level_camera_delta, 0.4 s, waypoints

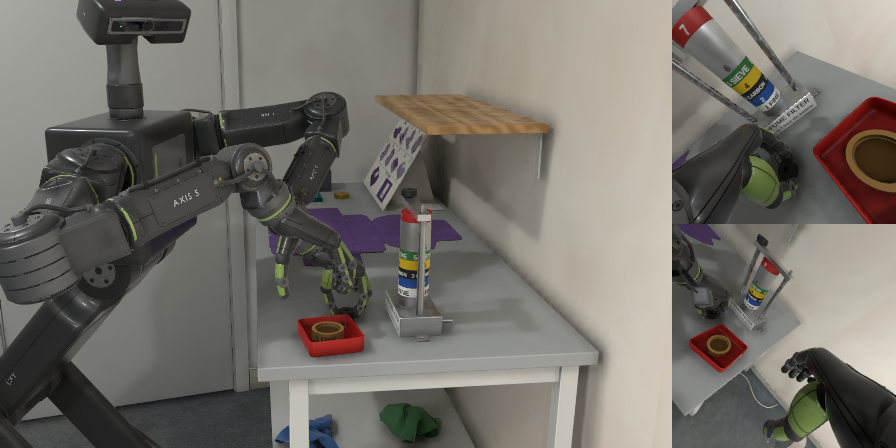R -37 387 1042, 1 100 0, 92 -1 39, 71, tips 15 4 124, 21 90 126, 4 90 125, -12 90 122, -27 90 109. L 21 540 1327, 5 100 1, -99 5 -12, 24, tips 15 -26 124, 24 -65 126, 6 -65 125, -10 -40 63, -21 -39 57. Base. Camera 558, 0 27 96, 100 0 0

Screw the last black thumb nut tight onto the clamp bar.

R500500501500500500499t500500500i500500500m500500500r500500500l500502500 L500487500500501501485t502483496i498510497m500507497r500500496l500500497 B500500500
